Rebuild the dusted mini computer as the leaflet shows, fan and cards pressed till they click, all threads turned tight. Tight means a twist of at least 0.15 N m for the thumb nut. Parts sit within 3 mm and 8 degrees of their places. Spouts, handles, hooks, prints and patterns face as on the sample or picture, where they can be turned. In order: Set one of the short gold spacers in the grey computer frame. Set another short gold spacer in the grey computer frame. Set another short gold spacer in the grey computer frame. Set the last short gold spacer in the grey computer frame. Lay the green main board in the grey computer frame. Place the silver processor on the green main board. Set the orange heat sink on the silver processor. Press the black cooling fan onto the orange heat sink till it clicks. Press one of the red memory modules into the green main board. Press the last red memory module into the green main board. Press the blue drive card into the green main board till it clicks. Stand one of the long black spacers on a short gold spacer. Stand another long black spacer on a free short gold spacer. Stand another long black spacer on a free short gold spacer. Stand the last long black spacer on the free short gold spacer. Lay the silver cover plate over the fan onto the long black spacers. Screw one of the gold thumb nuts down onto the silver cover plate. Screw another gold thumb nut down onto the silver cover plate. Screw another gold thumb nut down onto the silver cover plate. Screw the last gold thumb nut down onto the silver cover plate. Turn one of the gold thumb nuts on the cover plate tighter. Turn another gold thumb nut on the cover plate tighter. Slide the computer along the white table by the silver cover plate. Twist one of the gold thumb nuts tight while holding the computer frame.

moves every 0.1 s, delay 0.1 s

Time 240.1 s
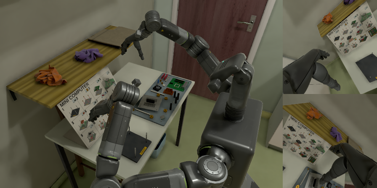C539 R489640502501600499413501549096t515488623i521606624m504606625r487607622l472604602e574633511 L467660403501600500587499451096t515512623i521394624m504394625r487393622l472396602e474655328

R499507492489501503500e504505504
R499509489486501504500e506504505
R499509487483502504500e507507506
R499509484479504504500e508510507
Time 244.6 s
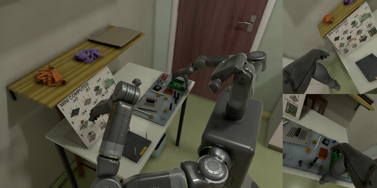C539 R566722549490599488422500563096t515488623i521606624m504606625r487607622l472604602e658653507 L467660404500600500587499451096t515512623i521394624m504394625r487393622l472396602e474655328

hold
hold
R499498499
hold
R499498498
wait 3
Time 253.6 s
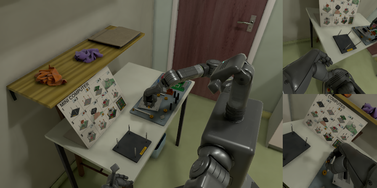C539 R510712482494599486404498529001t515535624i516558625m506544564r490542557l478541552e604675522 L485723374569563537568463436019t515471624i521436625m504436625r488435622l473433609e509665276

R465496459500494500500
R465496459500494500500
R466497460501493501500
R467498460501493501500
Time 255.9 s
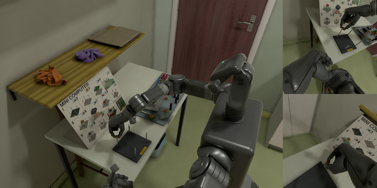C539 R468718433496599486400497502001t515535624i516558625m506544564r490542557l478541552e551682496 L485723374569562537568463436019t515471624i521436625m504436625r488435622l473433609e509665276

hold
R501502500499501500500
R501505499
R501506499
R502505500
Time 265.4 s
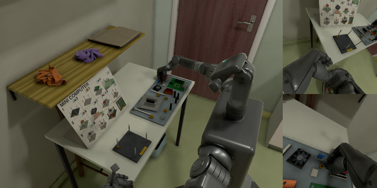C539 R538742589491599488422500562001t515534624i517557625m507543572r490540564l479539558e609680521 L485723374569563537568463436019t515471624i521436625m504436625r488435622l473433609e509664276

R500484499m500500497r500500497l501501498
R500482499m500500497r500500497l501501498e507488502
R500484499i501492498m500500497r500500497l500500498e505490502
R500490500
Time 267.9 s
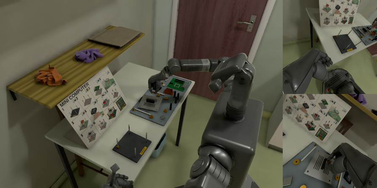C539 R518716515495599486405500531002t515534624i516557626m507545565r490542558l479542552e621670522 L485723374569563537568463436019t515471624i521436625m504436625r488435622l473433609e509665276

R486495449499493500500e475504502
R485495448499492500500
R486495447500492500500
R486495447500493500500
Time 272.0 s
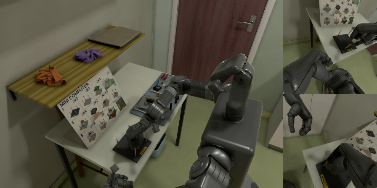C539 R492721418502599484401499485002t515534624i516557626m507545565r490542558l479542552e555686498 L485723374569562537568463436019t515471624i521436625m504436625r488435622l473433609e509665276

R501523500
R501528500e505513498
R501527501500500501500e505512498
R501525500
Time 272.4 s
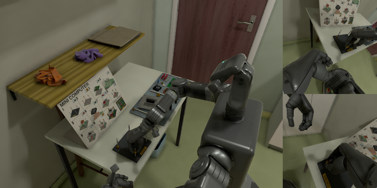C539 R492732418502599484401499485002t515534624i516557626m507545565r490542558l479542552e557692497 L485723374569562537568463436019t515471624i521436625m504436625r488435622l473433609e509665276

R501519500
R501513501t501505499i501494498
R501505501t500502499i500498499
Rt500499500i500501500
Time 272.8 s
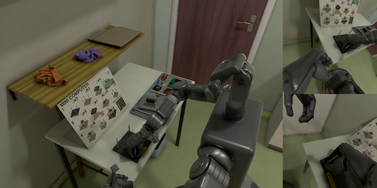C539 R492740418501599484401499485002t515534624i516557626m507545565r490542558l479542552e559695497 L485723374569562537568463436019t515471624i521436625m504436625r488435622l473433609e509665276

R501499500t500499500i500501500
Rt500498500i500502500
Rt500498500i500503500
Rt500495500i499506500m500500501r500500501l500499501
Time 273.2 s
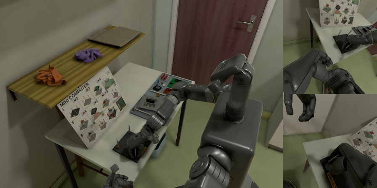C539 R492740418501599484401499485005t515532624i516559626m507545565r490542558l479542552e559696497 L485723374569562537568463436019t515471624i521436625m504436625r488435622l473433609e509665276

Rt500497500m500500502r500499504l500498503
Rm500497505r500499504l500499502
Rm500498505r500500504l501498503
Rt501501500i500500499m499500503r500501503l501498503
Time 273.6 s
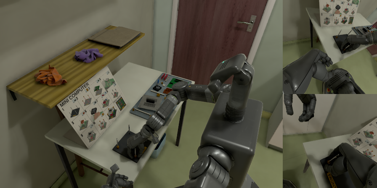C539 R492740418501599484401499485010t514529624i515564626m507544567r490541561l478540554e559696497 L485723374569562537568463436019t515471624i521436625m504436625r488435622l473433609e509665276

Rm499500502r500500502
Rm500500502r500500502l500500502
Rm500500502
Rm500500502r500500502l500500501
R501498501m500501502r500499501l500500501
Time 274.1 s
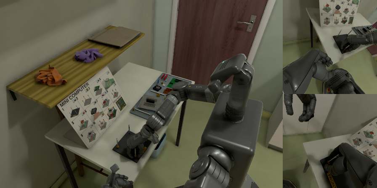C539 R492740418501599484401499485009t515529624i515564625m506543572r490541565l479538558e559696497 L485723374569562537568463436019t515471624i521436625m504436625r488435622l473433609e509665276

R501491501r500499501
R500481501l500501501
R500470500
R502464501
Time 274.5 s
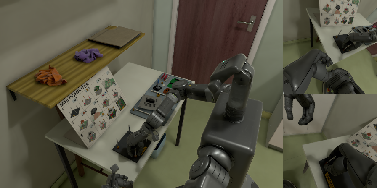C539 R492733418501599484401498485009t515529624i515564625m507543574r490540566l478539559e557692497 L485723374569562537568463436019t515471624i521436625m504436625r488435622l473433609e509665276

R503463506500502500500e494478505
R505469513500504500500
R508476526500509500500
R512482538500515500500t500499500
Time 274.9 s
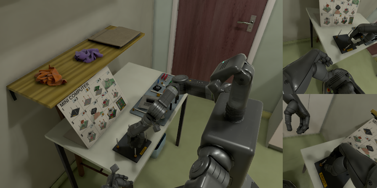C539 R493721422500599484401498490009t515529624i515564625m507543574r490540566l478539559e557686500 L485723374569562537568463436019t515471624i521436625m504436625r488435622l473433609e509665276

R515487547500518499500
R516492551500520499500e531493523
R517496552500521500500e533493522
R516498552500520500500
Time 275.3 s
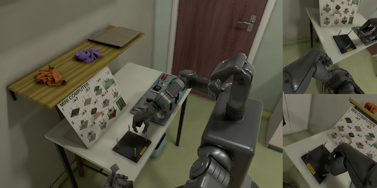C539 R500716444495599485402498521010t515529624i515564625m507543574r490540566l478539559e572682511 L485723374569562537568463436019t515471624i521436625m504436625r488435622l473433609e509665276

R516500552500520499500
R516501552500520499500
R517502551500520500500
R517503551501520500500e534494511
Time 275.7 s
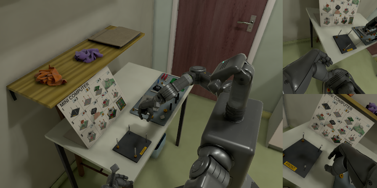C539 R506716464492599486411499546010t515529624i515564625m507543574r490540566l478539559e583681517 L485723374569562537568463436019t515471624i521436625m504436625r488435622l473433609e509665276

R516503552501520500500e532492509
R516504552500520500500e531493506
R516504552500521499500e530494505
R516504552500521499500e527493504
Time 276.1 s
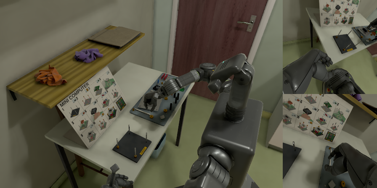C539 R513718486488599489429499570010t515529624i515564625m507543574r490540566l478539559e598679521 L485723374569562537568463436019t515471624i521436625m504436625r488435622l473433609e509665276

R515504551500520500500
R516504552500520500500
R515504551501520500500
R516504552501521500500
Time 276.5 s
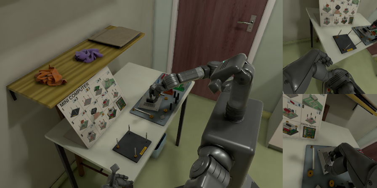C539 R520720512485599494457500590010t515529624i515564625m507543574r490540566l478539559e611676522 L485723374569562537568463436019t515471624i521436625m504436625r488435622l473433609e509665276

R516504550500520500500
R515504550500520500500
R515504550500520500500e506495500
R515504549500519500500
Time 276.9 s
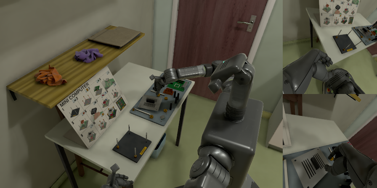C539 R526722531484599497482500598010t515529624i515564625m507543574r490540566l478539559e616675522 L485723374569563537568463436019t515471624i521436625m504436625r488435622l473433609e509665276

R515504549500519500500
R514506548500519500500
R513506547501519500500
R514507546501519499500
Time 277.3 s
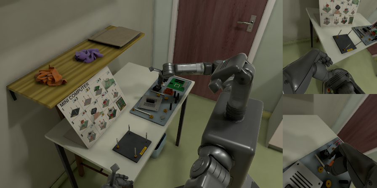C539 R532724552484599501511501599010t515529624i515564625m507543574r490540566l478539559e617674522 L485723374569563537568463436019t515471624i521436625m504436625r488435622l473433609e509665276

R514508545500518499500
R513509544500518500500e488502500
R512511541501516500500e485502500
R510512534501514500500
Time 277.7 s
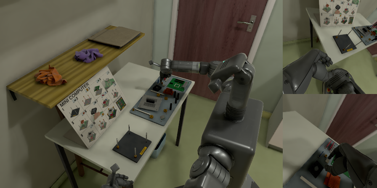C539 R538729574486599506540500592010t515529624i515564625m507543574r490540566l478539559e610676522 L485723374569563537568463436019t515471624i521436625m504436625r488435622l473433609e509664276

R507515522501509500500
R503515511501505500500
R501512504
R501507501
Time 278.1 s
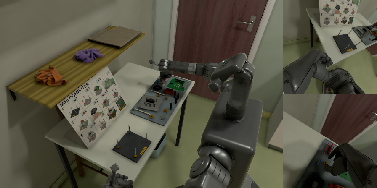C539 R540735581486599507548500588010t515529624i515564625m507543574r490540566l478539559e607678522 L485723374569563537568463436019t515471624i521436625m504436625r488435622l473433609e509664276

R500503500
R500501499
hold
hold
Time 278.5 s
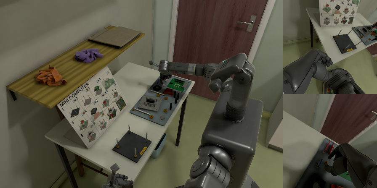C539 R540737581486599508548500588010t515529624i515564625m507543574r490540566l478539559e606679521 L485723374569563537568463436019t515471624i521436625m504436625r488435622l473433609e509664276

hold
hold
hold
R500498499
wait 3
R499505499
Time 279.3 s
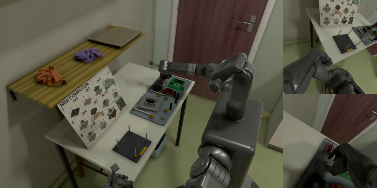C539 R540737581486599508548500588010t515529624i515564625m507543574r490540566l478539559e606679521 L485723374569563537568463436019t515471624i521436625m504436625r488435622l473433609e509664276

R499510499
R499512499
R500510500
hold
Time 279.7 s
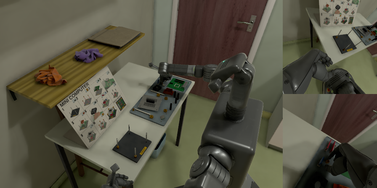C539 R540741580486599508548500588010t515529624i515564625m507543574r490540566l478539559e605681521 L485723374569563537568463436019t515471624i521436625m504436625r488435622l473433609e509664276

R501501500
hold
Rt500505500i500496500
hold
Rt500505500i501496500
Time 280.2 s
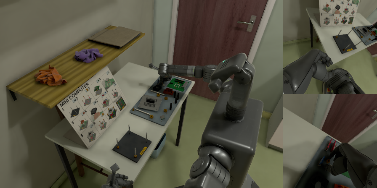C539 R540742580486599508548500588006t515532624i515562625m507543574r490540566l478539559e605682521 L485723374569563537568463436019t515471624i521436625m504436625r488435622l473433609e509664276

Rt500505500i501496500
Rt500505500i501496500
Rt500501500i500499500
Rt500505498i500495498m500500499r500500499l501500499
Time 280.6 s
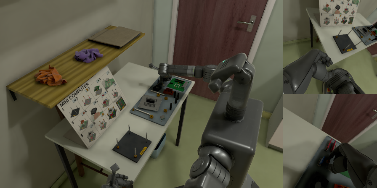C539 R540742580486599508548500588002t515535625i516560626m507544574r490540566l478539559e605682521 L485723374569563537568463436019t515471624i521436625m504436625r488435622l473433609e509664276

Rt501507497i501493497m500500497r500500497l501500497
R500495500t501508498i501492498
R500488500m500500497r500500497l501500497
R500483500m500500497r500500497l500500498
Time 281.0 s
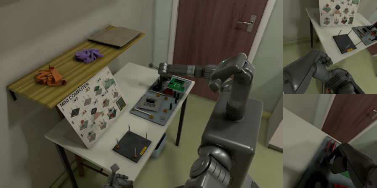C539 R540740581486599508548500588001t516535624i516559625m507544571r490540563l479539556e605681521 L485723374569563537568463436019t515471624i521436625m504436625r488435622l473433609e509664276

R500483499t500507498m500500497l500500498
R501487499m500500497r500500497l500501498
hold
R500498500m500500497r500501498l500501498
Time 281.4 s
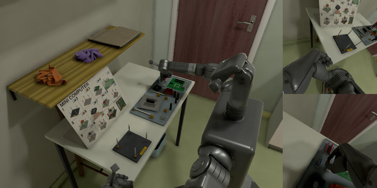C539 R540735580486599508548500588001t516536625i516559626m507544568r490540560l479540554e606679521 L485723374569563537568463436019t515471624i521436625m504436625r488435622l473433609e509664276

hold
hold
R498492495500499500500t499507498m500501499r500501499l500501499
R496486489500497500500
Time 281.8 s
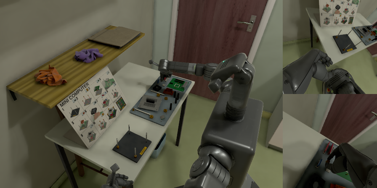C539 R539734580486599508548500588001t516536625i516559626m507544565r490541558l478541552e606679521 L485723374569563537568463436019t515471624i521436625m504436625r488435622l473433609e509664276

R491482479500493501500
R486482468500490501500e508492502
R482483459500487500500t500507498r499501499e506493502
R479485454500485500500e503496501
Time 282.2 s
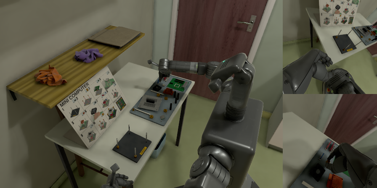C539 R534727567485599506535500594001t515536625i516559626m507545565r490542558l478541552e609676522 L485723374569563537568463436019t515471624i521436625m504436625r488435622l473433609e509665276

R478487451500485500500e499497501
R478488452500485500500e495499500
R478491452500484500500e492501500
R478491452500484500500
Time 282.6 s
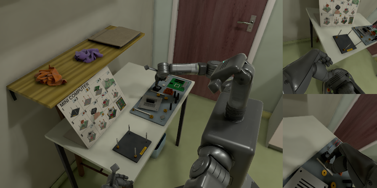C539 R524722546484599503513499599001t515536625i516559626m507545565r489542557l478541552e608676522 L485723374569563537568463436019t515471624i521436625m504436625r488435622l473433609e509665276

R478492451500485500500
R477490451500485500500
R478491452500484500500
R478491451500484500500
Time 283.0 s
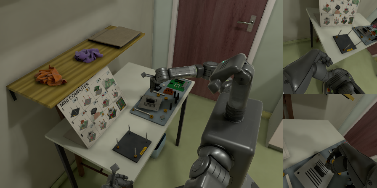C539 R515719528484599501493498600001t515536625i516559626m507545565r489542557l478541552e603677522 L485723374569563537568463436019t515471624i521436625m504436625r488435622l473433609e509665276

R478492452500485500500e476501496
R478492451500485500500e473499495
R478492451499484500500
R478493452499484500500
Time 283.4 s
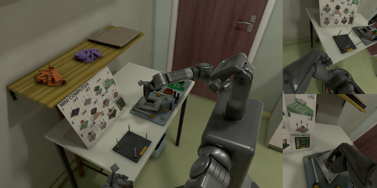C539 R505715504484599497467498594001t515536625i516559626m507545565r489542557l478541552e590678519 L485723374569562537568463436019t515471624i521436625m504436625r488435622l473433609e509665276

R478492452500485500500
R478492453501485500500e468500489
R478493453500485500500e468498488
R480494454500485500500e470499487
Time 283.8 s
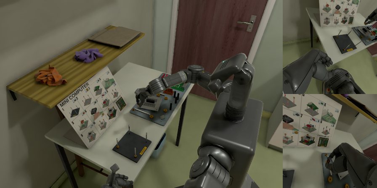C539 R495712483486599494447498585001t515536625i516559626m507545565r489542557l478541552e576679514 L485723374569562537568463436019t515471624i521436625m504436625r488435622l473433609e509665276

R480496455500486501500e471501485
R481498457500486501500e472501483
R482502460500487500500e474502483
R485505466500489500500
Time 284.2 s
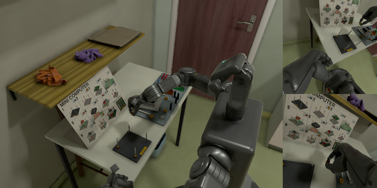C539 R486712464487599491430497572001t515536625i516559626m507545565r489542557l478541552e563679507 L485723374569562537568463436019t515471624i521436625m504436625r488435622l473433609e509665276

R490510478500493501500
R496514488499496501500
R499512497
R501508500
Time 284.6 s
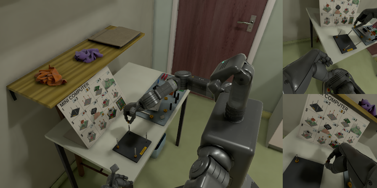C539 R483717457488599490425497566001t515536625i516559626m507545565r489542557l478541552e560681504 L485723374569562537568463436019t515471624i521436625m504436625r488435622l473433609e509665276

R501504500500500500500
hold
hold
hold
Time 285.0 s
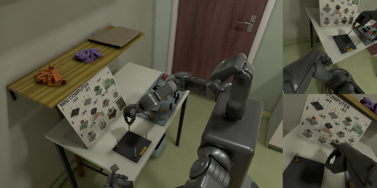C539 R483718457488599490425497566001t515536625i516559626m507545565r489542557l478541552e560683504 L485723374569562537568463436019t515471624i521436625m504436625r488435622l473433609e509665276

hold
hold
R502499502
hold
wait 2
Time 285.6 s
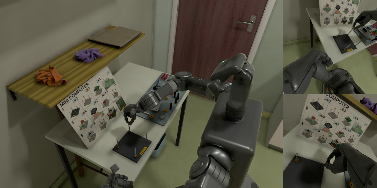C539 R483718457488599490425497566001t515536625i516559626m507545565r489542557l478541552e561683504 L485723374569562537568463436019t515471624i521436625m504436625r488435622l473433609e509665276

R502501501
R502503500
R502504500
R501504500
R501504501
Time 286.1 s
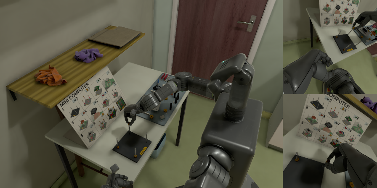C539 R483720457488599490425497566001t515536625i516559626m507545565r489542557l478541552e561684504 L485723374569562537568463436019t515471624i521436625m504436625r488435622l473433609e509665276

R501503501
hold
R501500500
hold
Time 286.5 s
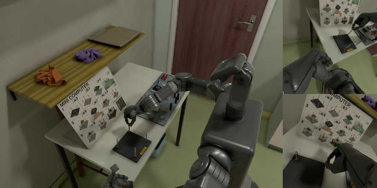C539 R483721457488599490425497566001t515536625i516559626m507545565r489542557l478541552e561684504 L485723374569562537568463436019t515471624i521436625m504436625r488435622l473433609e509665276

hold
R501507501501500501500
R501515500
R501523500e503509499
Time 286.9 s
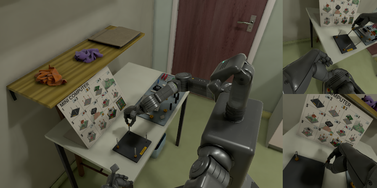C539 R483724457487599491425496566001t515536625i516559626m507545565r489542557l478541552e562686504 L485723374569562537568463436019t515471624i521436625m504436625r488435622l473433609e509665276

R501527500e504510498
R501528500e504512498
R501526500
R501519500
